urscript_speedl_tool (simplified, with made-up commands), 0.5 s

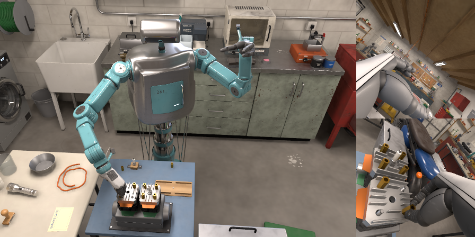R -260 1031 755, 0 100 0, 75 0 -66, 2, tips 16 34 124, 16 58 125, 6 45 70. L 222 463 1017, -80 -5 -60, -59 27 76, 96, tips 15 12 123, 21 -106 124, 4 -106 125. Base. Camera 2015, 0 62 78, 100 0 0

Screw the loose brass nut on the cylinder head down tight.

right: speedl(in_tool([0.000, 0.000, 0.000, 0.00, 0.00, 0.00]), a=5)
right: rq_move(241)
right: set_thumb([-0.029, -0.018, 0.008])
right: set_index([0.018, 0.016, 0.006])
right: set_middle([0.000, 0.000, 0.000])
left: speedl(in_tool([0.000, 0.000, 0.000, 0.00, 0.00, 0.00]), a=5)
left: rq_move(0)
left: set_thumb([0.000, 0.000, 0.000])
left: set_index([0.000, 0.000, 0.000])
left: set_middle([0.000, 0.000, 0.000])
set_base([0.000, 0.000, 0.000])
